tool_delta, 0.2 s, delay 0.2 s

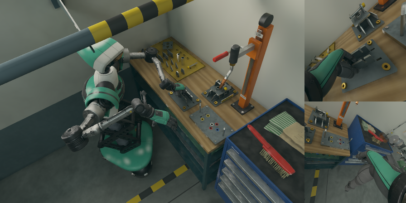R -76 939 630, 0 100 0, 100 0 -1, 96, tips 15 -12 123, 21 106 124, 4 106 125, -13 107 122, -28 104 102. L 39 1173 1024, 2 100 2, -85 3 -53, 0, tips 15 -40 124, 25 -54 125, 6 -56 125, -10 -43 56, -22 -42 51. Base. Camera 1217, -11 76 64, 99 15 0

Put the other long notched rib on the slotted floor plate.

R500500500 L500498503499500499499t505477490i496513494m499511494r500500500l501500501 B500500500
